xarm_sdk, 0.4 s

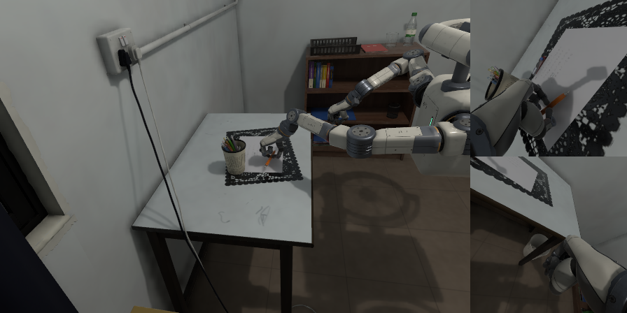R 350 -336 755, 0 0 -100, 97 -26 0, 0, tips 21 44 80, 17 48 124, 6 43 74, -10 40 66, -22 39 60. L 626 -9 769, 2 15 -99, -97 24 1, 0, tips 18 -36 106, 18 -58 107, 7 -44 64, -10 -43 57, -22 -42 52. Camera 499 1003 1439, 22 -82 -53, -97 -21 -9
right.set_servo_cartesian([350.1, -336.3, 755.1, -179.8, 0.2, 74.8])
right.set_gripper_position(0)
right.move_thumb(21.2, 43.9, 80.3)
right.move_index(17.3, 47.6, 124.5)
right.move_middle(6.2, 43.2, 74.1)
right.move_ring(-10.1, 39.8, 66.5)
right.move_little(-22.2, 38.8, 59.6)
left.set_servo_cartesian([626.1, -8.7, 769.2, 179.3, 8.5, -103.8])
left.set_gripper_position(0)
left.move_thumb(18.2, -36.5, 105.9)
left.move_index(18.4, -57.7, 107.3)
left.move_middle(6.5, -44.4, 64.0)
left.move_ring(-9.7, -42.8, 57.1)
left.move_little(-21.6, -41.7, 51.6)

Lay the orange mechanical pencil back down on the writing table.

right.set_servo_cartesian([349.9, -336.2, 755.2, -179.8, 0.2, 74.8])
right.move_thumb(21.2, 43.9, 80.0)
right.move_index(17.2, 48.4, 124.7)
right.move_middle(6.1, 43.2, 74.0)
right.move_ring(-10.1, 39.5, 66.6)
right.move_little(-22.1, 38.3, 59.8)
left.set_servo_cartesian([628.3, -8.9, 751.6, 179.9, 8.6, -103.9])
left.set_gripper_position(1)
left.move_thumb(18.2, -37.5, 105.9)
left.move_index(19.4, -55.2, 105.8)
left.move_middle(6.5, -44.4, 66.6)
left.move_ring(-9.7, -41.8, 58.6)
left.move_little(-21.6, -40.7, 53.1)
